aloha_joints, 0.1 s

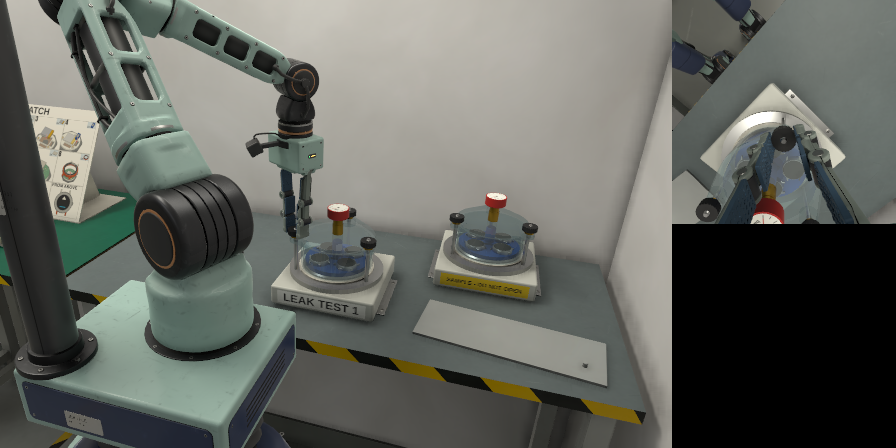R joints -67 44 -85 124 51 63 166, 407 12 1006, 0 0 -100, 51 86 0, 29. Torso joints 394. Base. Camera -475 -323 1437, 87 25 -41, 29 -96 3
[-1.170, 0.763, -1.475, 2.161, 0.888, 1.097, 2.897, 0.21, 0.394, 0.000, 0.000, 0.000]

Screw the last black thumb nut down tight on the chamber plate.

[-1.168, 0.764, -1.473, 2.162, 0.889, 1.095, 2.896, 0.32, 0.393, 0.000, 0.000, 0.000]
